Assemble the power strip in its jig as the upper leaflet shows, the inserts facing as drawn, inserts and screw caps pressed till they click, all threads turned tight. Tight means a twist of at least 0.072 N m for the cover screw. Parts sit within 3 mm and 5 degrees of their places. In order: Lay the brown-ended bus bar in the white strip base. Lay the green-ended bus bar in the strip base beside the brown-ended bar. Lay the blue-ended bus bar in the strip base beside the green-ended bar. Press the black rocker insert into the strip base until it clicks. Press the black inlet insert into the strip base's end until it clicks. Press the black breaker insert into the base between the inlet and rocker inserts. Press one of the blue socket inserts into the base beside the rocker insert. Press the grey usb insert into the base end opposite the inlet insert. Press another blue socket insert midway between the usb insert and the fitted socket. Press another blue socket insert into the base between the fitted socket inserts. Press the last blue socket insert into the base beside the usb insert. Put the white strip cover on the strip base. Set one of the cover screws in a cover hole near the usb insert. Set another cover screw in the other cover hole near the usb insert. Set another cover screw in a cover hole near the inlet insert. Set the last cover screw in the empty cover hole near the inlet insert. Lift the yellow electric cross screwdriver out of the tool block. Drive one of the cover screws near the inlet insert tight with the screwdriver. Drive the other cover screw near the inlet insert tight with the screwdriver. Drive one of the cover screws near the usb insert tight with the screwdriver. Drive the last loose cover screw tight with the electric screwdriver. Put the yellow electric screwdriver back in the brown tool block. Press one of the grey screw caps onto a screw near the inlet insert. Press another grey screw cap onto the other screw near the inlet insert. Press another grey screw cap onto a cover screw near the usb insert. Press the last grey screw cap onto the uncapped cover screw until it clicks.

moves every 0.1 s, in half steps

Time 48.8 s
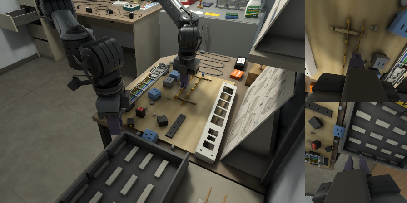C539 R473601345500600500498500400021e425543421 L532624428500600500414500551004e506544509

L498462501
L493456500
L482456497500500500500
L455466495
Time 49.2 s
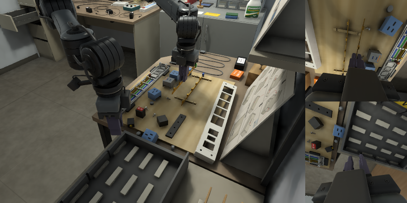C539 R473601345500600500498500400021e425543421 L529615428500600500414500551004e501545510

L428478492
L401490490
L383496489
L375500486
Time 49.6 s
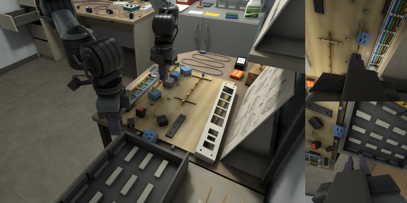C539 R473601345500600500498500400021e425543421 L506613426501600500414500551004e498545513

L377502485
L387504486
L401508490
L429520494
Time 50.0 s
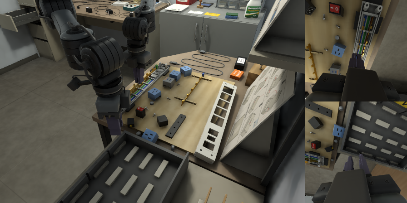C539 R473601345500600500498500400021e425543421 L482614423501600500414500551004e498545510

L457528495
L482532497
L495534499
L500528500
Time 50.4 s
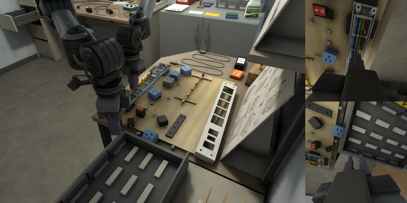C539 R473601345500600500498500400021e424543421 L478622423500600501414500551004e499545507

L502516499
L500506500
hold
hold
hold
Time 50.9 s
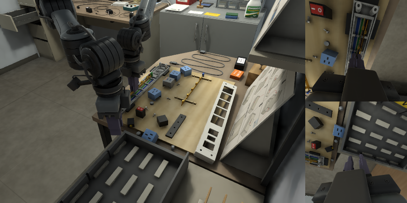C539 R473601345500600500498500400021e425543421 L478623423500600500414500551004e500545507

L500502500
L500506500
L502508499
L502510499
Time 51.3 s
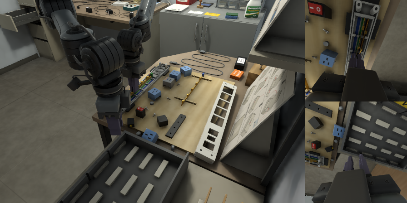C539 R473601345500600500498500400021e425543421 L478624423500600500414500551004e500545506

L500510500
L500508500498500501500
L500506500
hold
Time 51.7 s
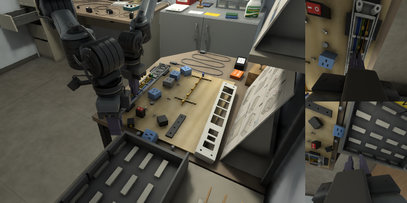C539 R473601345500600500498500400021e425543421 L478626422500600499414500551004e500545506

hold
L500502500500500500510
L500502500500500500506
hold
hold
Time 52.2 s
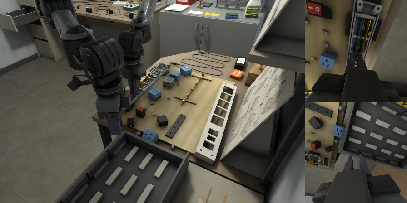C539 R473601345500600500498500400021e425543421 L479626422500600500414500551014e500545506

hold
hold
L499500503500500500511
L499492503
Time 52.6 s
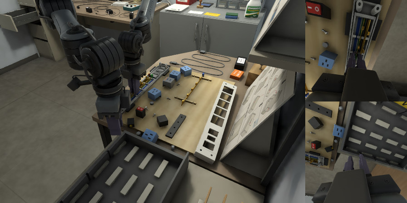C539 R473601345500600500498500400021e425543421 L479625423500600500414500552010e500545506

L501482502
L507468500
L520458498
L546462498
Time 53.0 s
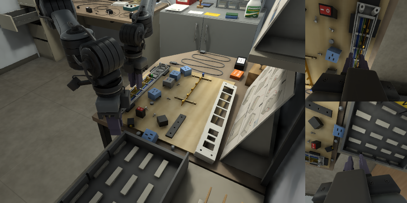C539 R473601345500600500498500400021e425543421 L482618422500600499414500551021e499545508

L572472499
L599486498
L618496499
L624500500
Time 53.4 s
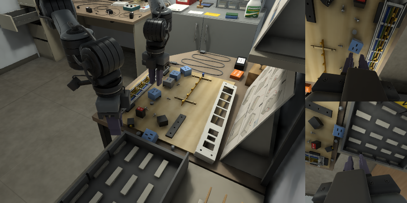C539 R473601345500600500498500400021e425543421 L505615422499600500414500551021e499545510

L623500498
L623500498
L618502499
L595508499
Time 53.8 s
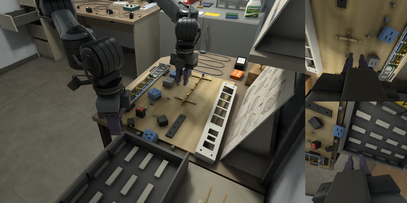C539 R473601345500600500498500400021e425543421 L531616422499600500414500551021e503544505

L570514500
L539516500
L516514500
L503508501
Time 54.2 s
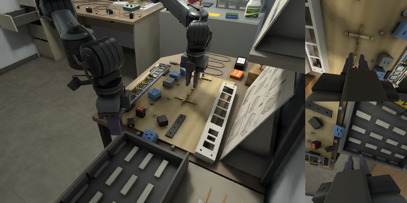C539 R473601345500600500498500400021e425543421 L538619422499600500414500552021e508544502

L501502502
L501500502502500499500
hold
L499500498
